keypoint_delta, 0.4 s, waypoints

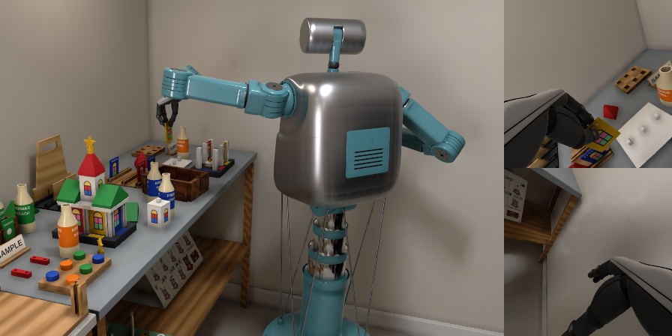R 495 663 2029, 4 100 -8, -49 9 87, 96, tips 15 -12 123, 21 106 124, 4 106 125. L -310 455 1920, 1 100 6, 95 1 -31, 0, tips 16 -39 124, 21 -53 125, 4 -53 125. Base. Camera 664, 1 31 95, 100 -4 0

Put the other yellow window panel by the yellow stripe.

R500500500 L585503531503499507494498511t501490497i499507497m500504498 B500500500
